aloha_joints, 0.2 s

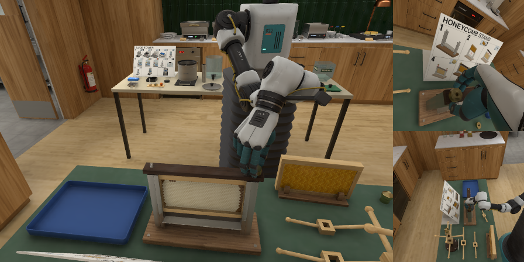R joints 44 -11 78 -36 -95 41, 603 -220 251, 0 2 -100, 68 -73 -2, 30, tips 15 25 124, 23 70 125, 6 70 125, -10 40 65, -21 39 60. Torso joints 414. Base. Camera 1013 -396 599, -86 7 -50, 9 100 -2
[0.768, -0.192, 1.356, -0.621, -1.657, 0.720, 0.31, 0.015, 0.025, 0.124, 0.023, 0.070, 0.125, 0.006, 0.070, 0.125, -0.010, 0.040, 0.065, -0.021, 0.039, 0.060, 0.414, 0.000, 0.000, 0.000]

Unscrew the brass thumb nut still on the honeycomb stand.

[0.888, -0.218, 1.081, -0.795, -1.792, 1.194, 0.25, 0.016, 0.032, 0.122, 0.023, 0.067, 0.124, 0.006, 0.067, 0.124, -0.010, 0.040, 0.064, -0.021, 0.039, 0.059, 0.414, 0.000, 0.000, 0.000]
